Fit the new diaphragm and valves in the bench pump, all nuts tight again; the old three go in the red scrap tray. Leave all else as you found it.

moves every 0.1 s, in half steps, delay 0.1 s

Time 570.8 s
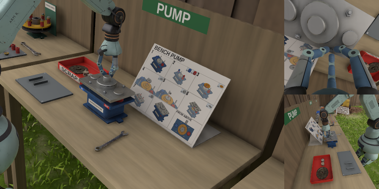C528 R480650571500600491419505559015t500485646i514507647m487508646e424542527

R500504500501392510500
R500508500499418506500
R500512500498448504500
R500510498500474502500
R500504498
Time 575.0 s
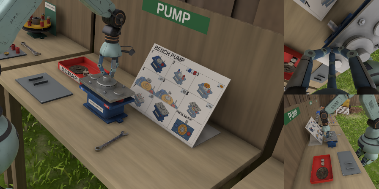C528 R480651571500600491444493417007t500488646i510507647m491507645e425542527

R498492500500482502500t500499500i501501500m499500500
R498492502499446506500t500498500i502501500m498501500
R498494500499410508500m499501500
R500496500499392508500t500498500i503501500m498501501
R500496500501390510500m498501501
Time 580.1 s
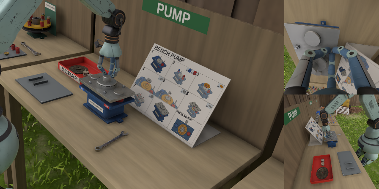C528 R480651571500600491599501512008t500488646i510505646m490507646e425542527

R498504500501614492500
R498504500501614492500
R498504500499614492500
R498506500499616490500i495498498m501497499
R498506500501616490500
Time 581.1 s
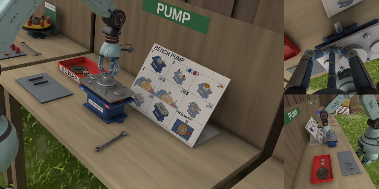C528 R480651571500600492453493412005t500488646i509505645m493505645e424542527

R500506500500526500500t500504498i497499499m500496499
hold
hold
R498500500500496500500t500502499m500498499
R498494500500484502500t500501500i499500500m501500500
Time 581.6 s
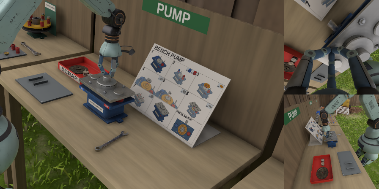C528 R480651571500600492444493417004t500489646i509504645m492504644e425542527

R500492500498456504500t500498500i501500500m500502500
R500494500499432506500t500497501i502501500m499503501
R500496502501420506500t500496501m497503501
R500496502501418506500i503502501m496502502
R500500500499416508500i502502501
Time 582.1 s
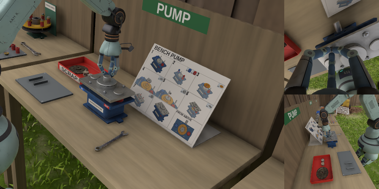C528 R480649571500600492495492401008t500487646i511505646m491506645e424542527

R500504498499416508500t500499500i502502501m497501501
R500504500501418506500t500499500
R500504500501420506500
R500508498499434506500
R500512498498456504500
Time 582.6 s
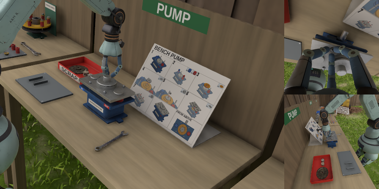C528 R479651571500600491568494427014t500485646i513507646m487507646e424542527

R500508500500476502500
Rm499502501
Rm499503501
R502504498m498504501
Rt500504500i496498500m503501501
R502504498500502500500m503500501
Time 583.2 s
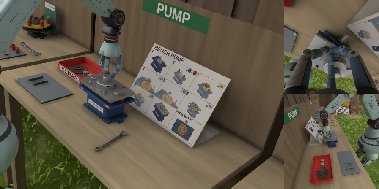C528 R479651571500600491576494435013t500485646i513507647m488505645e425542527

R502504498500504500500t500504500i496498500
R500504498500510500500t500504500i500501499m499502500
R500504498500516500500t500502499i496499498m504499498
R500504498500524498500t500504498i491496496m508497496
R502504498500538496500
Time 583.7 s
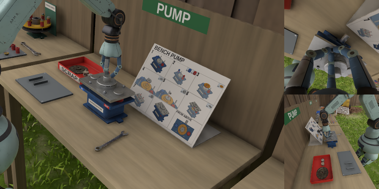C528 R479651571500600491571494429008t500489646i512506647m490505646e425542527

R500504500501570494500t500504498m506497497
R500506500501598492500i492498496m504498498
R500506498501612492500t500504498i493498497m506497497
R498506498499614492500t500504498i492499496m506495496
R498506498499614490500i491498496m507495496
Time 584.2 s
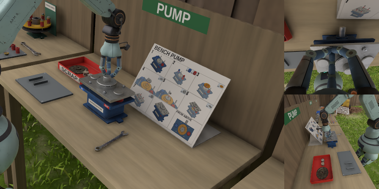C528 R480651571500600492502492400002t500491645i509502645m493506645e425542527

R498506500499608490500t500505498i490498496m507494496
R498506500501568494500t500506497i489498495m508493495
R498506500500526498500i487498494m509491494
Rt500506497i486498493
hold
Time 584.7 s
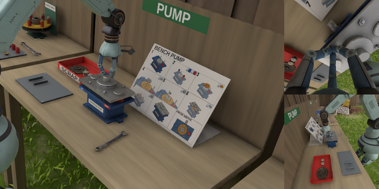C528 R480651571500600491444493417002t500493644i511500645m495508645e424542527

R500506500500502502500i487496493
R500498500t500503498i491499495m505493496
R500488500t500496500i498503499m498498499
R500478500502494500500t500492502i504506501m492501501
R498472496504482500500t500492502i505506502m491502502
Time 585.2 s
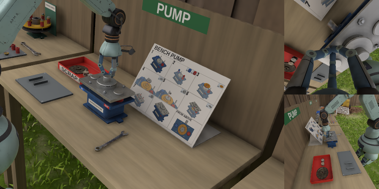C528 R480649571500600491444493417002t500491644i510501645m494505644e424541526

R498462486504468502500i504506502
R499452472506456503500
R497456444508450503500
R496468416508448501500
R496484400508448501500
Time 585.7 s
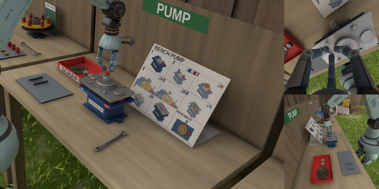C528 R479638559500600499483499402016t500484646i514508647m486508646e417533515

R497500396508448501500
R498518403506448499500
R498532416506448497500
R497544442506448497500
R498548468506452497500
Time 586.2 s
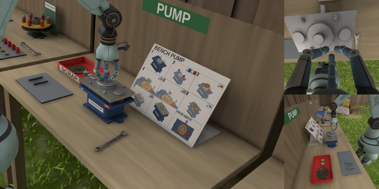C528 R479642537500600506526506404016t500484646i514508647m486508647e414529506

R501540490504470498500
R500530500
R500520502500498500500
R500514502
R500508502
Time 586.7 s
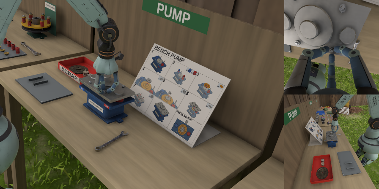C528 R479651535500600509543508410016t500484646i514508647m486508646e418531507

hold
hold
R500504502500502500500t500504500i496497500m503498501
R500504500500504500500
R500504500500508500500t500504500i496497500
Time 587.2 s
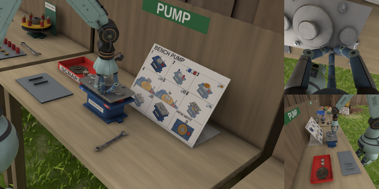C528 R479651535501600508541507409011t500487647i512506647m489506646e417531507

R500504502500514502500i500500499m504498500
R500506502500524504500t500503498i494498497m504498498
R500506502500538504500t500505497i492496495m506496496
R500504502503568506500m504496497
R500504502503596508500i493497497
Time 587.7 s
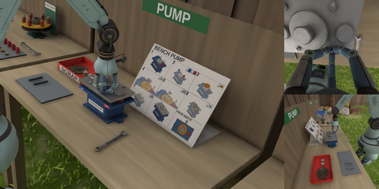C528 R479651535500600509510509401007t500489645i511505646m491506645e418531507

R500504500501610510500t500503499
R500502500501614510500i493499498m503495497
R500504502501614510500
R498504502501606510500i493503498m502493498
R498506502501568508500
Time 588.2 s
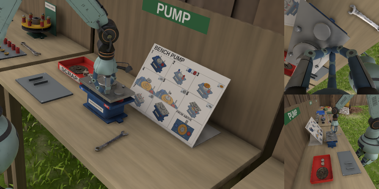C528 R479651535501600509417506444003t500490645i509503644m492505644e417531506

Ri494504499
Rt500504498i494499498m504498498
Ri494498497m505497497
R500506502t500505497i493498497m506497497
R500500502500494500500t500503499i496499499m503498499
R500496502500480498500t500498500i501502501m498501501
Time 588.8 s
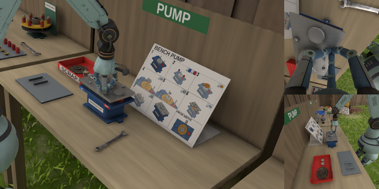C528 R479651535500600509417505445002t500490645i508504645m492504644e417531506

R500494500499444494500t500495501i505504502m495503502
R498494500499410492500t500494502i505504502m494504502
R500496500499394490500m495503502
R500500500499390490500
R500502500499388490500
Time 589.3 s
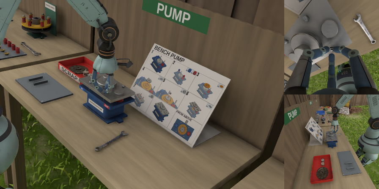C528 R479650535500600509490509401015t500484647i513508647m487508647e417530506

R500504500499394492500
R500508500499418492500
R500512500500448496500
R500508502500474498500
hold
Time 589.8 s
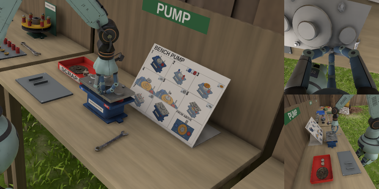C528 R479651535500600509543508410015t500484647i513508647m487507646e418531507

hold
hold
R500504500500504500500t500506500i496497500m503499501
R500504500500506500500
R500504502500508502500t500506500i500499500m503498501
R500506502500514502500t500502499i498499499m501500500
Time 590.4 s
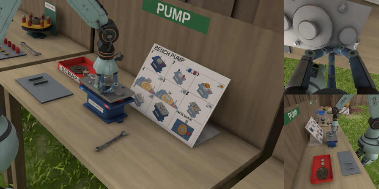C528 R479651535500600508541507409010t500488648i512507647m489506647e417531507

R500506500500526502500t500506497i493496496m505497497
R500506500500540504500t500507496i491495495m506496496
R500504500501568506500
R500504500501596508500t500506497
R500504500501610510500i492497497
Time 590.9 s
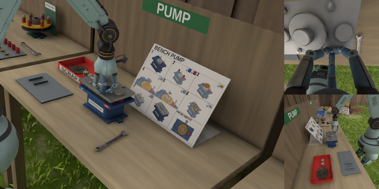C528 R479651535500600508491508401005t500490646i511505646m492506645e417531507

R500504500501616510500
R500506500501616510500i492500498m502495499
R500506500501608510500i493499497m504496498
R498506500501568506500t500505497i492499496m504495497
Rt500506497i492499497m505494497
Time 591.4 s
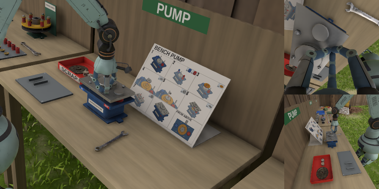C528 R479651535500600509418505444003t500491646i510501645m493507645e417531507

R498508500500506502500t500507496i491499496m506493496
Rt500508496i489498495m507493495
hold
R498506502t500509495i488497494m508492494
R498498502t500505497i492499496m505494496
R498490500500500500500t500498500i499503500m498498500
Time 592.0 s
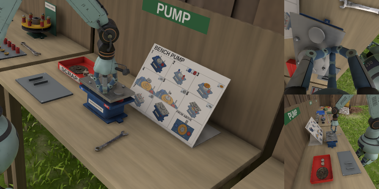C528 R479651535500600509415505448002t500491645i510501645m494506644e417531506

R498482500500488498500t500493501i504506502m493502502
R498476502498470496500t500491502i506506502m492504503
R495472507495444493500t500494502i505504502
R489468511495420491500t500498501
R475468525493408491500
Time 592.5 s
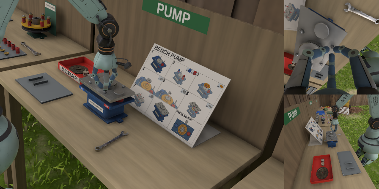C528 R478644536502600507443507418016t500484647i514508646m487508646e412528505

R461472541493406491500
R450486552491406491500
R446498557491406493500
R450512554491408495500
R459524545489406495500
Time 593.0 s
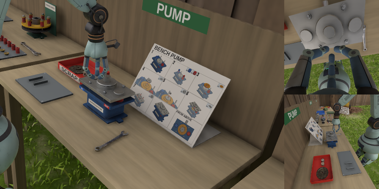C528 R466641548506600503519501402016t500484647i514508647m486508646e405526507

R473534529489408495500
R486536516489414495500
R495532507494446499500
R500526500498480500500
R502520500
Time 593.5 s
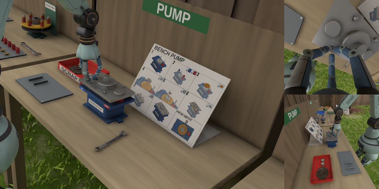C528 R461650553509600499577493437016t500484647i514508647m486508646e407528511

R502516500
hold
hold
Ri500501500
hold
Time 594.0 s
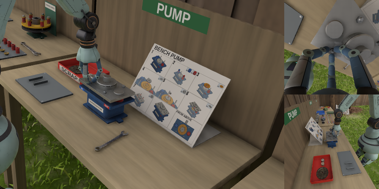C528 R461651554508600500577493437015t500485646i514508646m486508646e408528512

Rt500504500i496498500m504497500
R502506500500504500500
R502506500500506500500i496498500
R502506500500510500500t500500499i498499499m502499499
R502506500502514500500t500504498i492496496m506496496
R502506500502524500500
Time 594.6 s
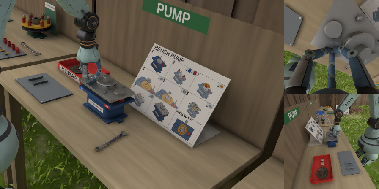C528 R461651554508600500573494432009t500488645i512506647m489506646e408529512

R502504500502538500500i493497496
R500504500506568499500i494499497m506497497
R500504500510596499500i496501498
R500504500510612501500i497502500m506495497
R500506500510614501500t500503498i495503499m505493496
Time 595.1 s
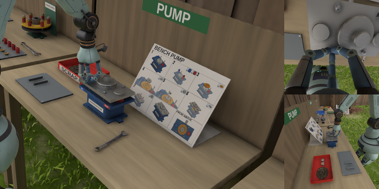C528 R461651553509600500513499401006t500490645i511502645m492508645e408529512

R500504500510612501500t500502499i494504499m503493497
R500504500510606501500
R500506500506568501500t500501500i494500498m503497499
R500506500502528500500t500502499i493499497m504497498
Rt500503499m505497498
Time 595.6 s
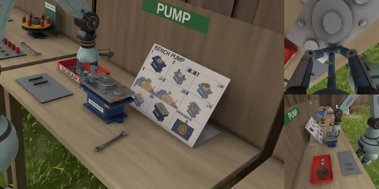C528 R461651553509600500445504416003t500490645i510502645m492505644e408528512

Rt500504498i492499496m506496497
Ri491498496
R500498500t500501499i494500498m503498498
R500488500500498502500t500497501i500503500m498501501
R500478500500492502500t500493502i504505502m494503502
R502472500498482502500m493504502
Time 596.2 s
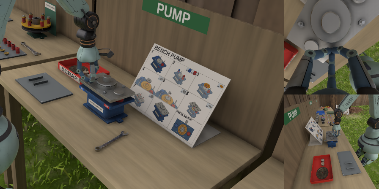C528 R461649553508600500446504416003t500490645i508504644m493505644e407528511

R514464498498466504500m494503502
R530454498497452508500m497501501
R556456497497448508500
R582468496497446508500
R600484496499444508500
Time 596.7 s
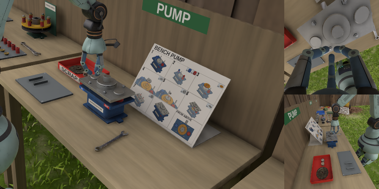C528 R473638553502600500486500401016t500484646i513507646m486508646e411529511

R604500497501446508500
R598518496501446508500
R584532496501446508500
R558544497503444508500
R530548498505448505500
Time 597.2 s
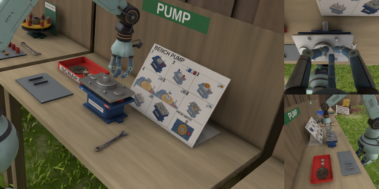C528 R495642553494600500532502405016t500484646i513507646m486508646e431542517

R510540499502468504500
R500528500
R498520500
R498516500
hold
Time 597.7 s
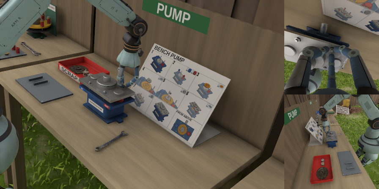C528 R497651552491600500549505413016t500484646i513507646m486508646e435545518

R498504500
hold
R498502500500500500500i502501501
Rt500505500i497499501m504498500
R500502500500502500500
R500504500500504500500t500505500i496498500m504498500
R498504500500508500500t500505500i501501500m504498500
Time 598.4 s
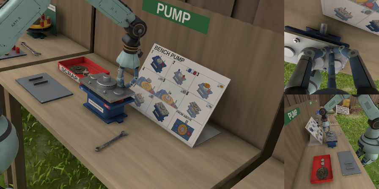C528 R497651553492600500548504413009t500488647i511506647m489506647e435545518

R498504500498514500500t500502499i498498499m503499499
R498504500498524502500t500505497i492496496m507496496
R500504500496538502500i491495496
R500504500494568501500i491496496m505495496
R498504500492596501500
